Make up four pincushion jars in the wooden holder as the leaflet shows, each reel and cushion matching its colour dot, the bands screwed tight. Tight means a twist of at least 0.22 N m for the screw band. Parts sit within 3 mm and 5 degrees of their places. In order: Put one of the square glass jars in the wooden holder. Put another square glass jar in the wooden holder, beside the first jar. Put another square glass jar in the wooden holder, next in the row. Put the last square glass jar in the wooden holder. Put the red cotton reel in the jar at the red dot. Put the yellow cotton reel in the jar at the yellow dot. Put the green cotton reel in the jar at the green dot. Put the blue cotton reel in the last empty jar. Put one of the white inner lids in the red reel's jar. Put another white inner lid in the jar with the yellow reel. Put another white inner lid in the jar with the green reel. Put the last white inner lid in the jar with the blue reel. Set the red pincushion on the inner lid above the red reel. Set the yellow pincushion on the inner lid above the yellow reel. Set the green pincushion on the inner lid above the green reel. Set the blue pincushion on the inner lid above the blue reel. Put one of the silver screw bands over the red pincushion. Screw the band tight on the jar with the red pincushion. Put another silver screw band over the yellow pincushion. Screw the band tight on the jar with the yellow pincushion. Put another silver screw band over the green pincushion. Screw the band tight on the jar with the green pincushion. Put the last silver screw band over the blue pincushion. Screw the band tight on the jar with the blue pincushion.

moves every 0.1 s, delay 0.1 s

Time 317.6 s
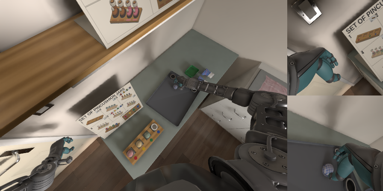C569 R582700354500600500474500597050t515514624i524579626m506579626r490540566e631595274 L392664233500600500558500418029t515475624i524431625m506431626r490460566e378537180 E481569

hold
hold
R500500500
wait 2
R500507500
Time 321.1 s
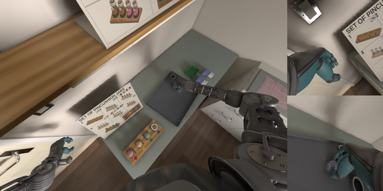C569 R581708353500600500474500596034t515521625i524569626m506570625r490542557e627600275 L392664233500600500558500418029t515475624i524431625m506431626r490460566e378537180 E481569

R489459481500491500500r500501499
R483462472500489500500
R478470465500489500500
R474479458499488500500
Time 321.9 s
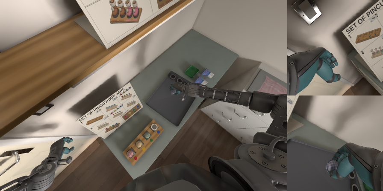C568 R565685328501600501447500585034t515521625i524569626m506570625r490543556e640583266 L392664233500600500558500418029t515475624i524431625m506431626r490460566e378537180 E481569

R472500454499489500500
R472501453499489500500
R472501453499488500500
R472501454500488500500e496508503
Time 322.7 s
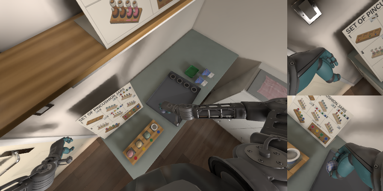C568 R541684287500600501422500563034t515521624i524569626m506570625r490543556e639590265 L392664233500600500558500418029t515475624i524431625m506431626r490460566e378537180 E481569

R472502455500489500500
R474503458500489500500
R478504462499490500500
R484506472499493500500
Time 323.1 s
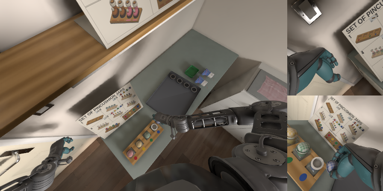C569 R529685268500600500413500549034t514521624i524569626m506570625r490543556e634600266 L392664233500600500558500418029t515475624i524431625m506431626r490460566e378537180 E481569

R489507482500496500500
R495505492
hold
hold
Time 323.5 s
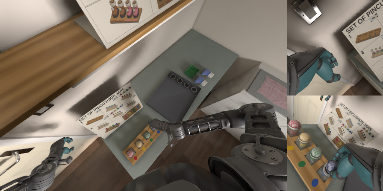C569 R524687259500600500410500543034t514521624i524569626m506570625r490543556e630606266 L392664233500600500558500418029t515475624i524431625m506431626r490460566e378537180 E481569

hold
hold
R499501500499500498500
R499503500497500495500e492502509
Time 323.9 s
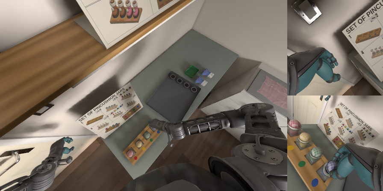C569 R524687259501600500410501543034t514521624i524569626m506570625r490543556e630606266 L392664233500600500558500418029t515475624i524431625m506431626r490460566e378537180 E481569

R498504501497500493500
R499504501497500493500
R500505500497500495500
R499504500498500496500
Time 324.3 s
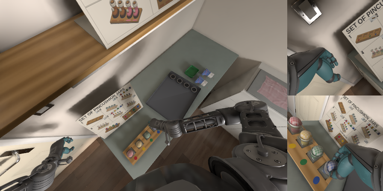C568 R524689259510599495410511542034t514521624i524569626m506570625r490543556e626608269 L392664233500600500558500418029t515475624i524431625m506431626r490460566e378537180 E481569

R499503500
R499503500
R500503500500500501500
R499503500501500502500
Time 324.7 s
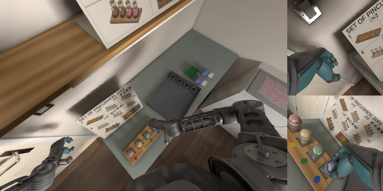C569 R523691259513599494410514542034t514521624i524569626m506570625r490543556e624609270 L392664233500600500558500418029t515475624i524431625m506431626r490460566e377537180 E481569

R500502500502500504500
R501501500503500506500
R502502500503500507500
R503502499503500507500
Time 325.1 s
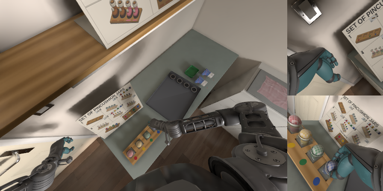C569 R523692259506600497410506543034t514521624i524569626m506570625r490543556e626609268 L392664233500600500558500418029t515475624i524431625m506431626r490460566e377537180 E481569

R503502499502500505500
R502502499
hold
Rt501509499i500496499m500496499
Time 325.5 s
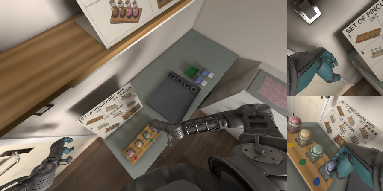C569 R524692259500600500410500543034t514521624i524569626m506570625r490543556e629608266 L392664233500600500558500418029t515475624i524431625m506431626r490460566e378537180 E481569

Rt500503500i500499500m500499500
Rt500499500i500501500m500501500
Rt500497500i500503500m500503500
Rt500495500i500505500m500505500
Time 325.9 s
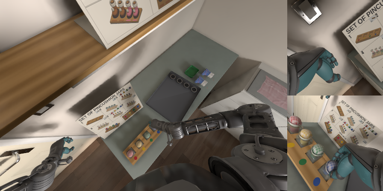C569 R524692259500600500410500543037t514519624i524570626m506571626r490543556e629608266 L392664233500600500558500418029t515475624i524431625m506431626r490460566e378537180 E481569

Rt500494500i500509500m500507500r500498504
Rt500498500i500506500r500499505
Rt501500500r500499505
Rr500499506
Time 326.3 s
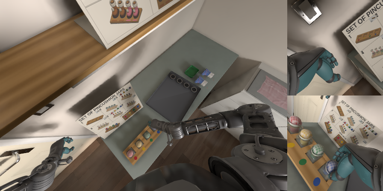C569 R524692259500600500410500543049t514515624i524578626m506578626r490542560e629608266 L392664233500600500558500418029t515475624i524431625m506431626r490460566e378537180 E481569

hold
Rr500499504
hold
hold
R504492504
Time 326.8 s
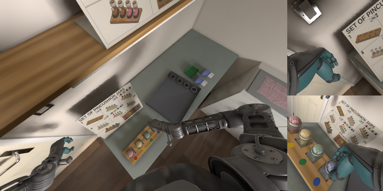C569 R524692259500600500410500543048t515515624i524578626m506579626r490540566e629608266 L392664233500600500558500418029t515475624i524431625m506431626r490460566e377537180 E481569

R510486511t500494500i500506500m500505500
R521489525501505500500t500491500i500509500m500509500
R530496536500509500500
R535499541500511500500
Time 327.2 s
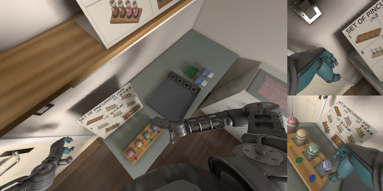C568 R528688265500600500411500545058t515510624i524584626m506584626r490540566e633602265 L392664233500600500558500418029t515475624i524431625m506431626r490460566e378537180 E481569

R536499543500512500500
R536500542500512500500
R537500542500512500500
R536500542500512500500
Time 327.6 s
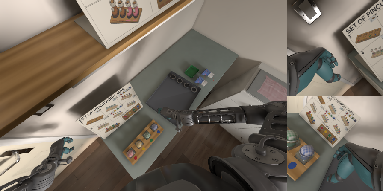C569 R544688283500600500420500560066t515507624i524587626m506588626r490540566e640590263 L392664233500600500558500418029t515475624i524431625m506431626r490460566e378537180 E481569

R536500542500512500500
R536500542501512500500
R536499542501512500500
R536499542500512500500
